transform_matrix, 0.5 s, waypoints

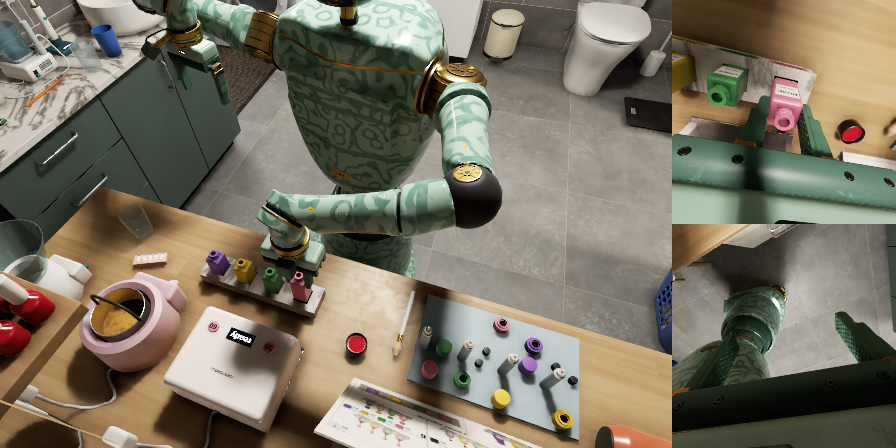R 289 -281 284, 0 0 -100, 0 -100 0, 110. L 504 121 96, 0 1 -100, -21 98 1, 32. Base. Camera 792 431 805, -50 -36 -79, -54 84 -4
right matrix: 1.000 0.000 -0.002 0.289 0.000 -1.000 0.000 -0.281 -0.002 0.000 -1.000 0.284; gripper: 0.110
left matrix: -0.977 -0.214 0.002 0.504 -0.214 0.977 0.007 0.121 -0.003 0.007 -1.000 0.096; gripper: 0.032
base: 0.000 0.000 0.000

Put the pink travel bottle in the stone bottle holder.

right matrix: 1.000 0.000 -0.001 0.289 0.000 -1.000 0.000 -0.280 -0.001 0.000 -1.000 0.284
left matrix: -0.977 -0.213 0.003 0.504 -0.213 0.977 0.007 0.121 -0.004 0.006 -1.000 0.076; gripper: 0.000
